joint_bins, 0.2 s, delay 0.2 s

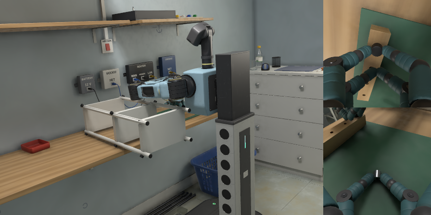R joints 91 38 -127 58 -6 90 147, 477 -173 836, -43 80 -41, 88 47 0, 112, tips 18 -92 115, 19 92 115, -19 12 132, -19 -12 132. L joints 84 11 -86 108 -97 90 109, 343 -61 854, 2 -8 -100, 98 22 0, 12, tips 19 13 130, 19 -15 130, -19 -6 127, -19 5 127. Torso joints 593. Base. Camera -928 1337 1346, 69 -68 -23, -71 -70 -8

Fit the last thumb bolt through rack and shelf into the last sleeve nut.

131 130 128 131 128 128 130 255 128 128 128 128 128 128 128 128 128 128 128 128 130 128 130 128 130 130 128 1 128 128 128 128 128 128 128 128 128 128 128 128 128 128 128 128
